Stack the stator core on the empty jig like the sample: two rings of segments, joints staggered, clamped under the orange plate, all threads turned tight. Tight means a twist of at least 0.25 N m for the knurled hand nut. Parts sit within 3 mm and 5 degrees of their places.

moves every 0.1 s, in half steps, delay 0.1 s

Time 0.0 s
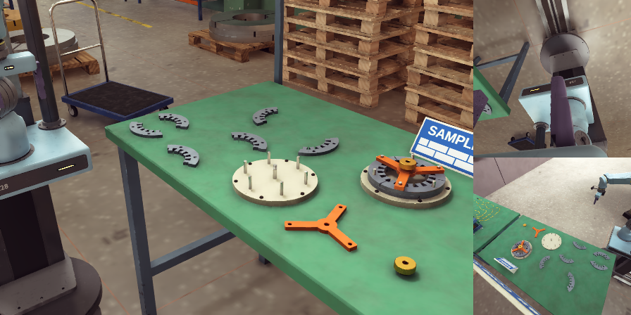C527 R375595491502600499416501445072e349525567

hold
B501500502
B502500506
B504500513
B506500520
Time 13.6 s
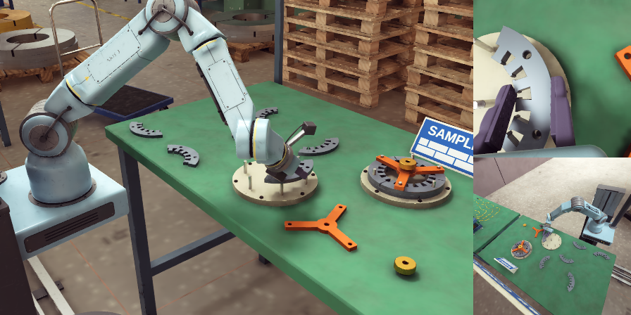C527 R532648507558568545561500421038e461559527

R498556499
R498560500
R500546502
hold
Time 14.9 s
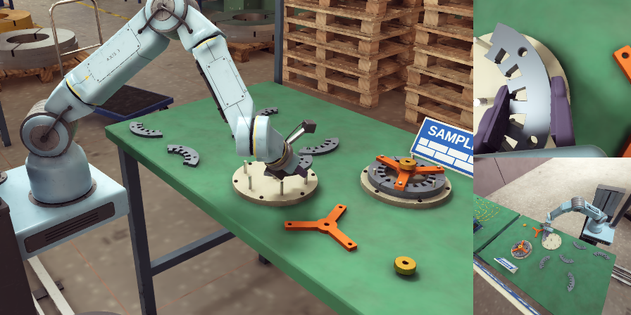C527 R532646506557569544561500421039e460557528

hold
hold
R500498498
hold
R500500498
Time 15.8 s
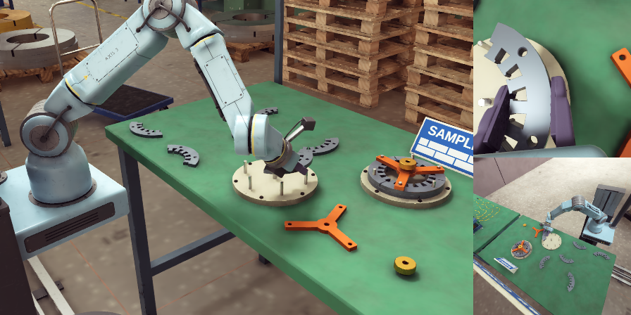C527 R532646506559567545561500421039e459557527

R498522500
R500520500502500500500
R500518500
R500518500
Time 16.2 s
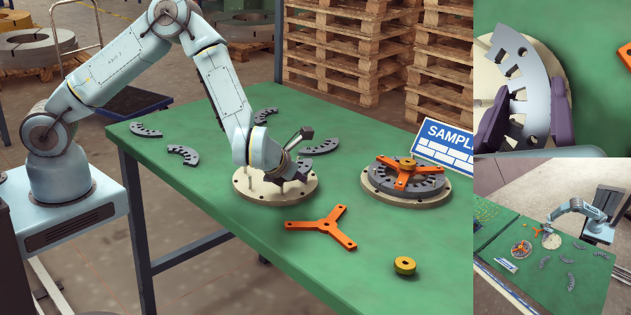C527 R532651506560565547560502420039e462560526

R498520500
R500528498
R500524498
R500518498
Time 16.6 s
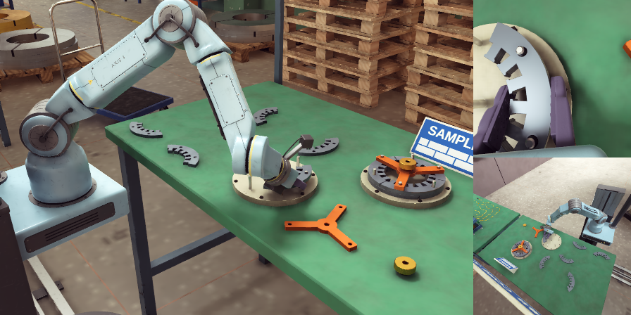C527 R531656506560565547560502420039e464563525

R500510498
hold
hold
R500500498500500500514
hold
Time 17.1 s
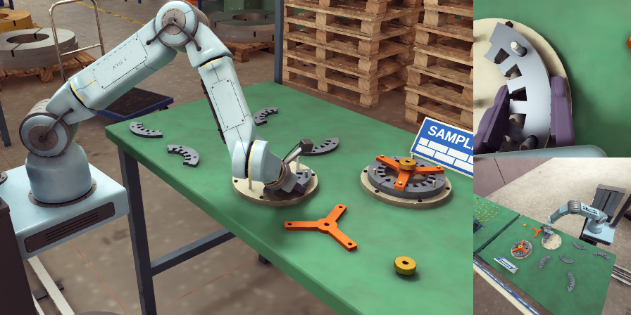C527 R531658506560565547560502420039e465565525

hold
hold
hold
hold
R502462500
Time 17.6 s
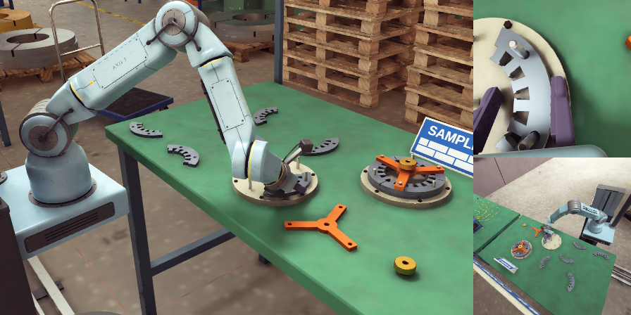C527 R531658506560565547560502420054e465565525

R499426502500498500500
R478424520500490500500
R455448544500480500500
R438474567498470500500
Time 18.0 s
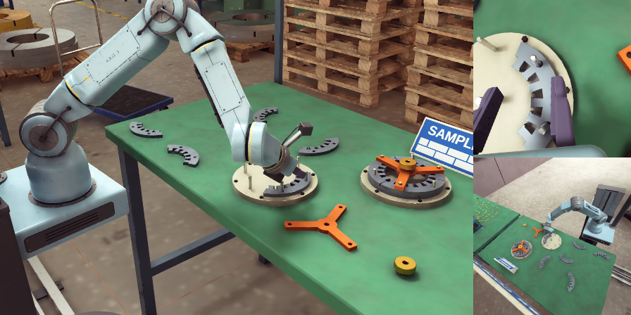C527 R530646508559565548563502422054e459557526

R426494576498464500500
R423506579500464502500
R421508579500462502500
R421506579498462500500
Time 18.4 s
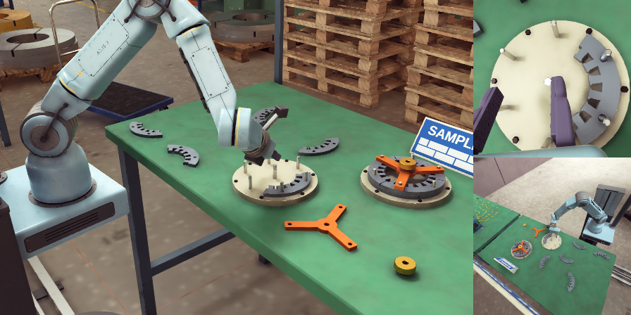C527 R515643523545565560579501439054e451549528

R420508578498464500500
R419508580500462500500
R422506577500462500500
R422506577500464502500
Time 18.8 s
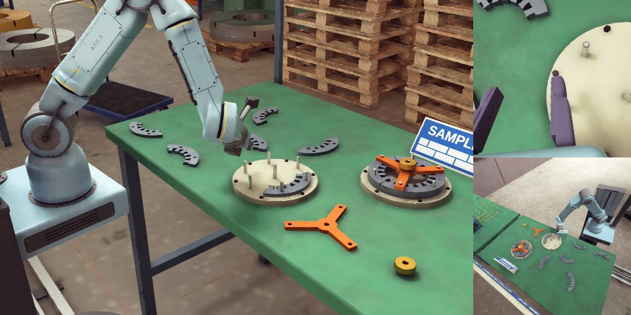C527 R497644540527566570593501463054e446544531

R420508578499464502500
R422508575498462500500
R422506575500462500500
R422506575500464500500
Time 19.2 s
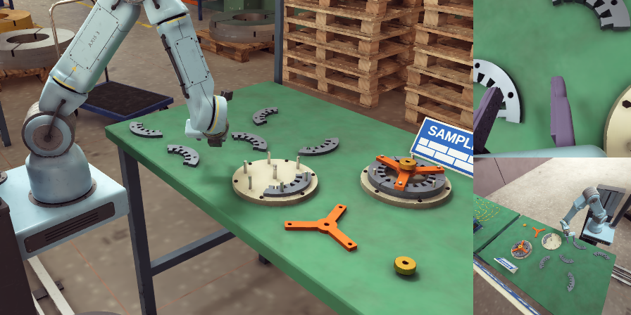C527 R480646556507567574599501490054e441541536

R421506573500464500500
R421506573498464500500
R421506573498464500500
R423506573500464500500
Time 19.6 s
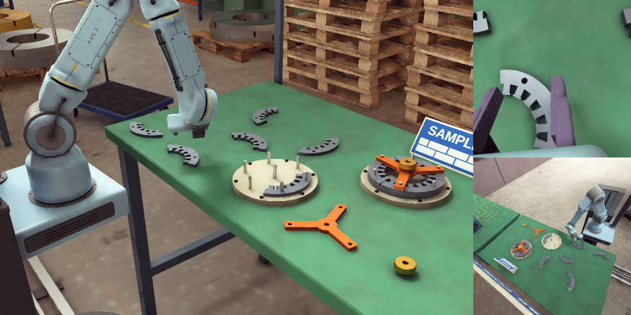C527 R463647572487567573598500517054e436539543

R421506573500464500500
R421506573500464500500
R423504571500464500500
R421504573500462500500
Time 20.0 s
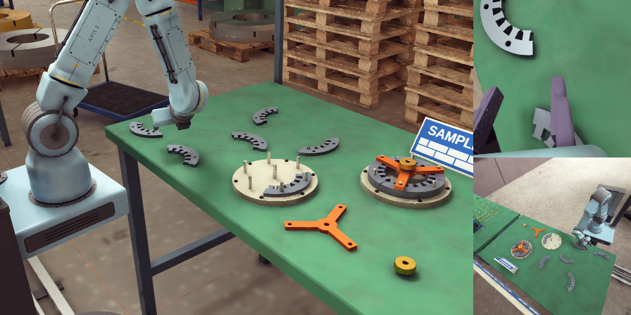C527 R446649588468567567590500543054e432538552

R425506570500464498500
R433506562500468498500
R443504551498474500500
R460502537500482500500
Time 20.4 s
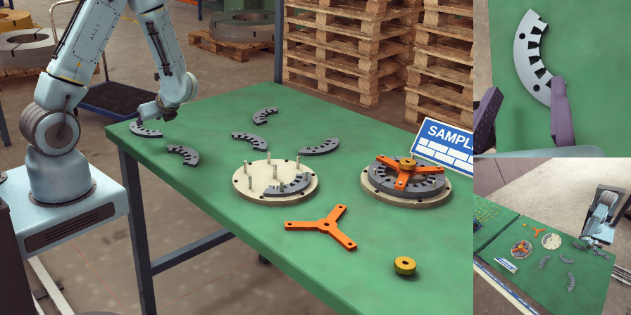C527 R430650603452568556576500565054e427539562

R475502525500488500500
R488500511
R497500503500498500500
hold
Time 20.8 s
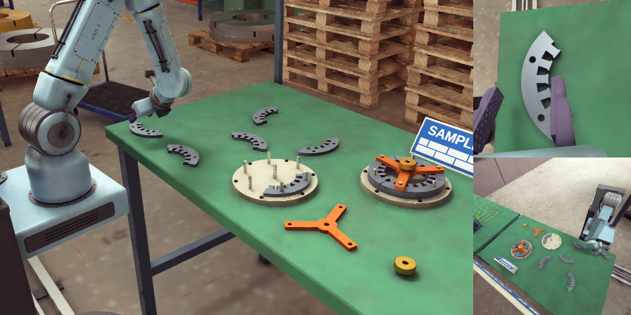C527 R423650609447568550569500572054e425539566

hold
R490528500500498500500
R484554500
R488554501
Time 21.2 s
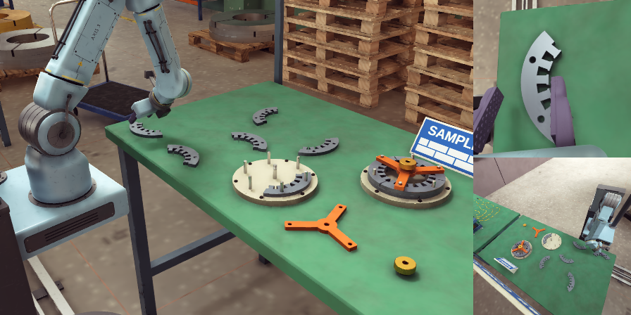C527 R422652609447568550568500573054e426541567

R496536499
R500518500
R500506500
Re495502505
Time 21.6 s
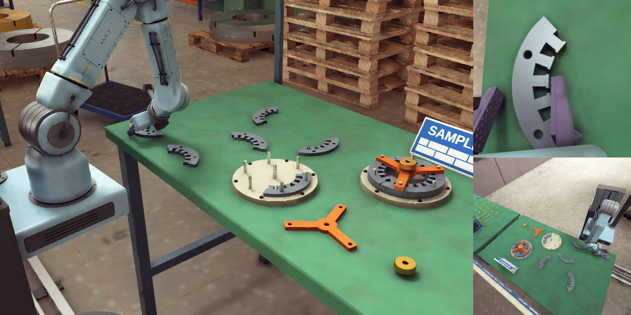C527 R421661609446568550568500573054e431547572

hold
hold
R500500500500498500473
hold
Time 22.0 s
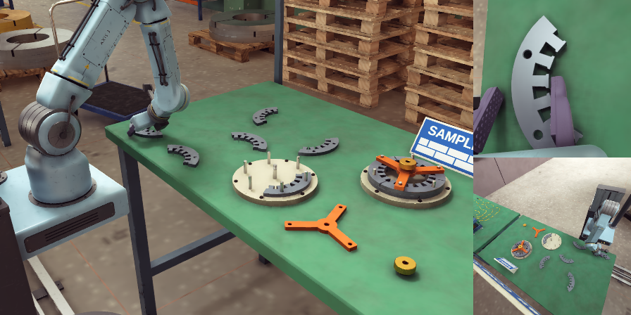C527 R421661609447568550568500573054e431547572

hold
hold
hold
hold
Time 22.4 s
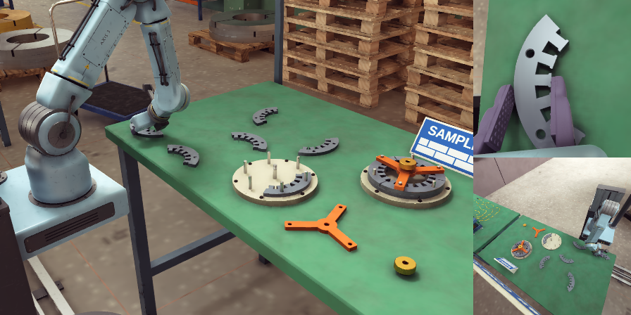C527 R421661609446568549568500574039e431547573

R502492500500502500500
R510458491
R519424479500504502500
R541430457500510500500
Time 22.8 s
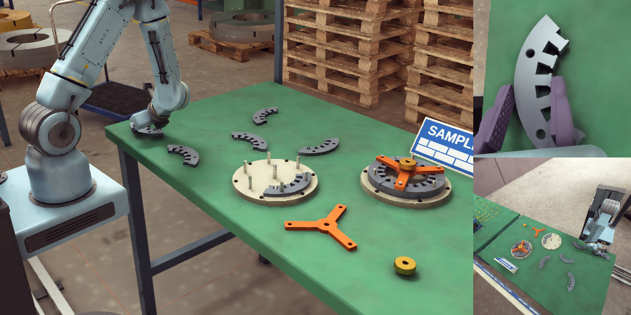C527 R421658608447568550568500573038e429544570

R561458437500516500500
R574478426500518502500
R575490422500518502500
R575496421500518500500
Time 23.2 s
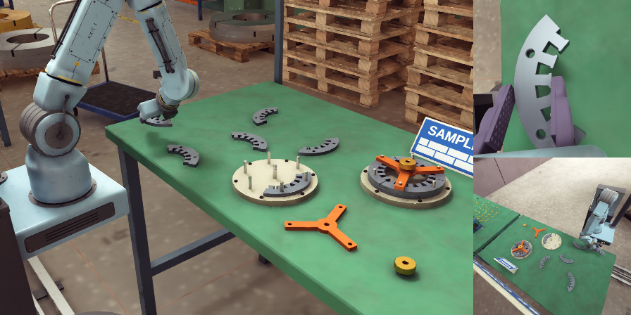C527 R433647596452568555575500566038e427537557

R575496422500518500500
R574496424500518500500
R574496424500518500500
R574494424500518500500
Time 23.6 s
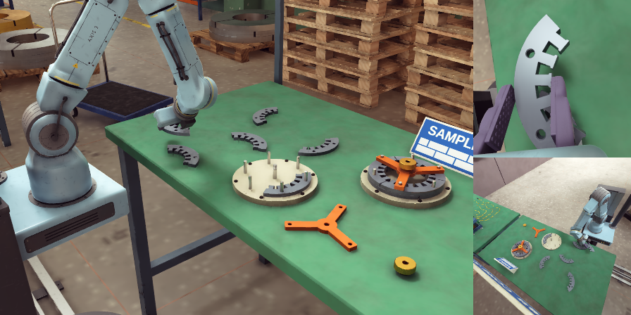C527 R450646579459568561583500555038e434538548

R575494422500518500500
R574496424500518500500
R574496424500518500500
R574494424500518500500
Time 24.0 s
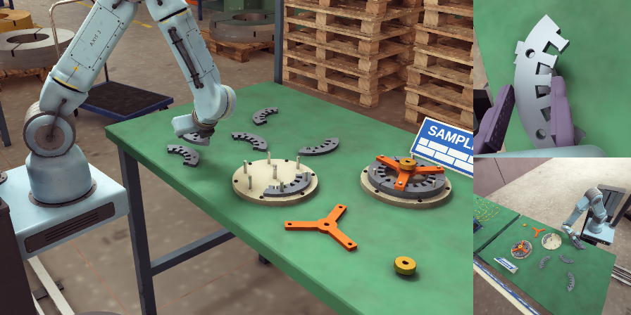C527 R466645562468568566590500544038e441541539

R574494424500518500500
R573494422500518500500
R573496422500518500500
R574496424500518500500
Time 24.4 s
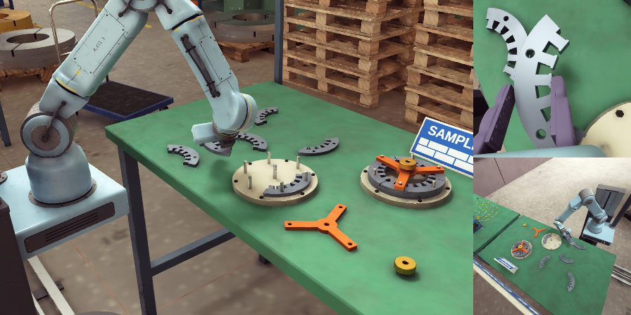C527 R482644546477568569595501531038e447545531

R572494424500518500500
R566494432501516498500
R554496443501512498500
R538496462500510500500
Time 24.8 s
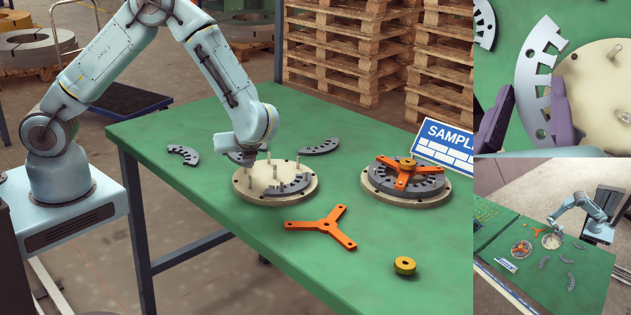C527 R498643529486568572598500519038e454551522

R525498475
R512498489500504500500
R507498494
hold
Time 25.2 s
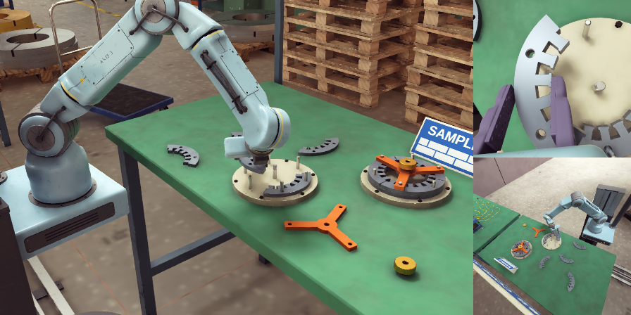C527 R504643523490568572599500514038e457554518

hold
hold
R498508499
R495518497
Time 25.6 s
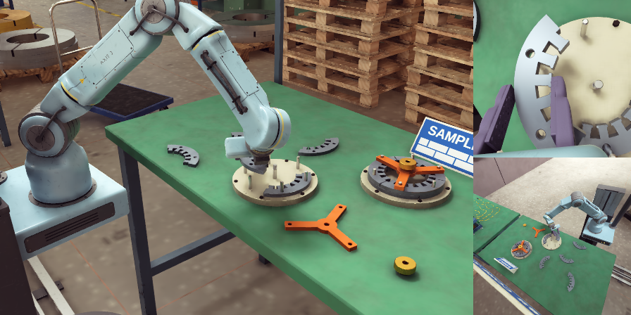C527 R504643523490568573599500513038e457554518

R495522497
R498518499
R500516500
R500518500
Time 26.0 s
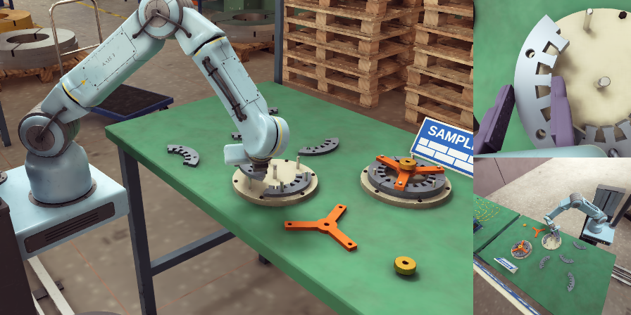C527 R503648523490568573599500513038e458556518

R500522500
R500526500
R500530500
R500530500
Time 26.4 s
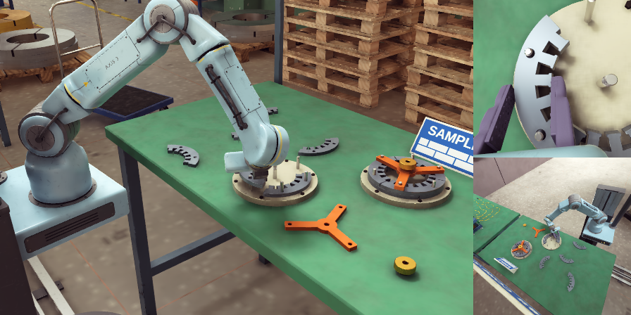C527 R503653523490568573599500513038e461559517

R500520498
R500512500
R500504500
hold
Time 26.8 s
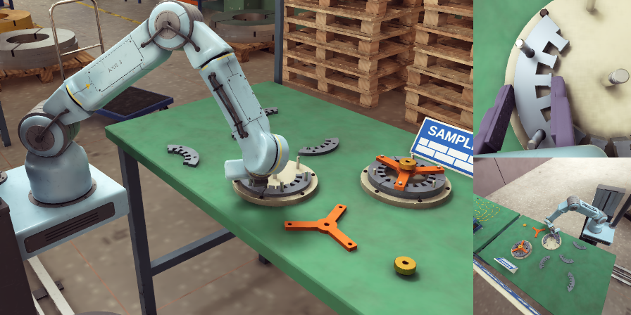C527 R503657523490568573599500513038e463562517

hold
R500502500500500500515
hold
hold
hold
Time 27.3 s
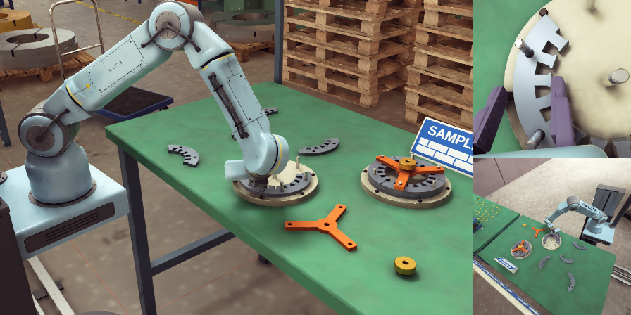C527 R504658523490568573599500513053e463562517

hold
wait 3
R502460501
R503422503500498500500
R498420509500486500500
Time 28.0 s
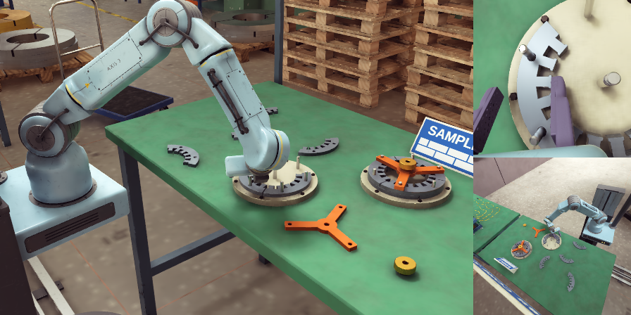C527 R504652523490568573599500513054e462561517

R496448516500474500500
R495474520500466500500
R491490523500462500500
R493500522500462502500
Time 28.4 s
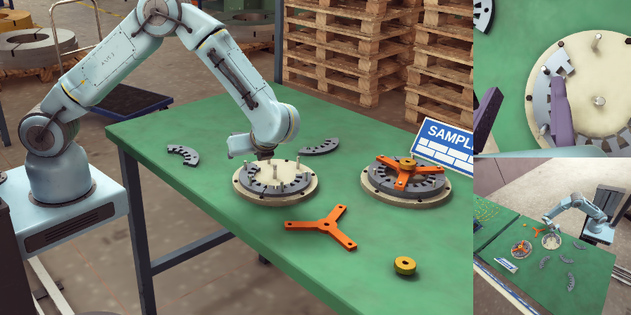C527 R503642526476568569595500533054e458555518

R493502522500460502500
R493502520502462500500e514514515
R493500520502462500500e513514517
R491500523500462500500e510512514
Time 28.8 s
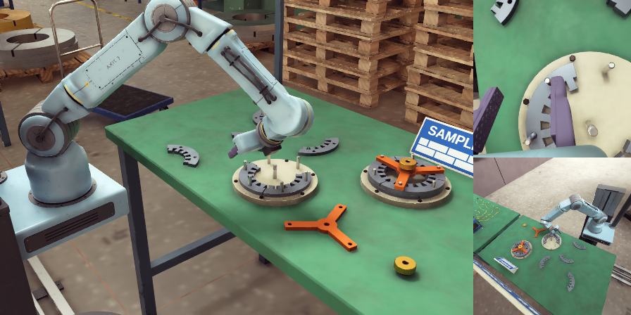C527 R501642531457568560581500559054e460558520

R493500520500462500500
R493500520500462500500
R495500520500462500500
R495500520500462500500
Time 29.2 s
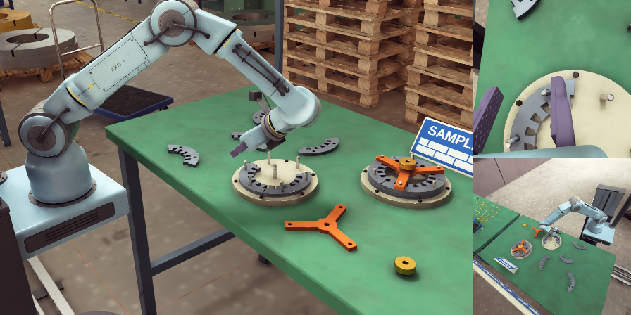C527 R499642535442568545561500579054e462561523

R495500520500462502500
R494502518500462502500
R494500518500462500500
R495500520500462500500
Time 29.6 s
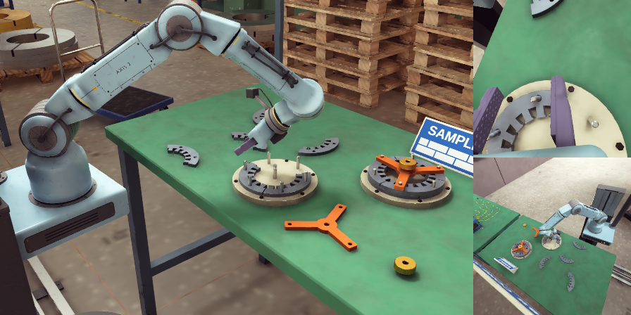C527 R498642539431567527536500593054e465564527

R495500520500462500500
R496502517500462500500
R496500517500462500500
R497500519500462500500
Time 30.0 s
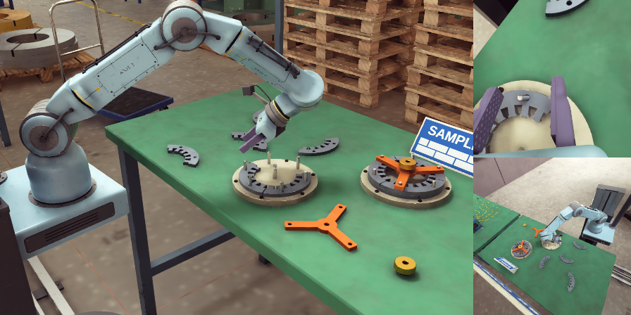C527 R497642543426567506508500600054e465565532

R497500519500462500500
R499500519500462500500
R498500517500462500500
R498500517500462500500
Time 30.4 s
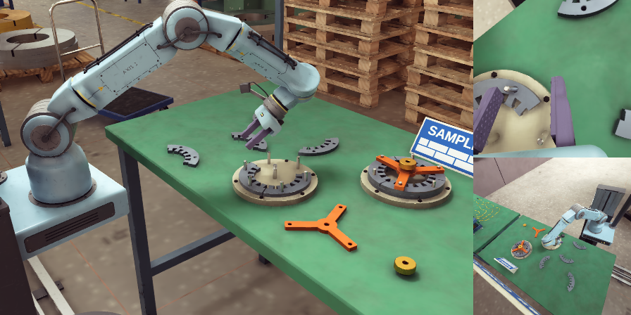C527 R497642548428567485479500598054e465566539

R499500519498462500500
R499500519498462500500
R499500519500462502500
R500500518500462502500
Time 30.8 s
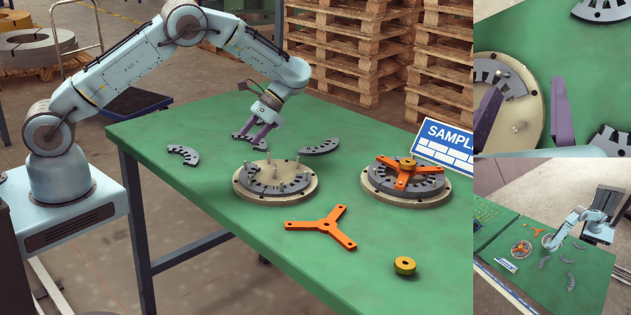C527 R497642551435567464452500588054e464566546

R500500518500462500500
R501500520500462500500
R500500518500462500500
R501500520500462500500
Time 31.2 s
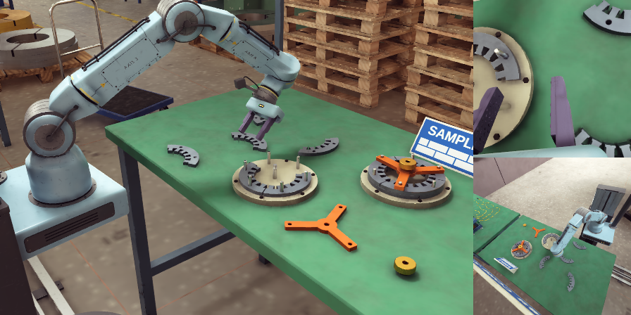C527 R497642556447566447429500570054e461565552

R501498520500462500500
R501500520500462500500
R503500520500462500500
R503500520500462500500
